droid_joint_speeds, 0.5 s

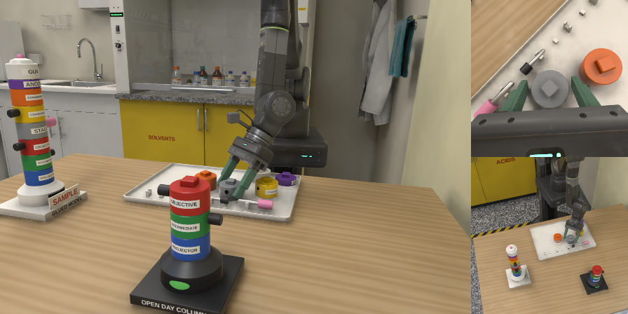R joints 14 49 117 -122 26 160, 515 -160 28, 34 -46 -82, -81 -59 0, 70. Torso joints 480. Base. Camera 1275 -80 331, -95 -8 -28, -9 100 1

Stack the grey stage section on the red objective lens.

[0.00, 0.01, 0.00, 0.01, 0.00, -0.01, 0.72, 0.000, 0.000, 0.000, 0.000]
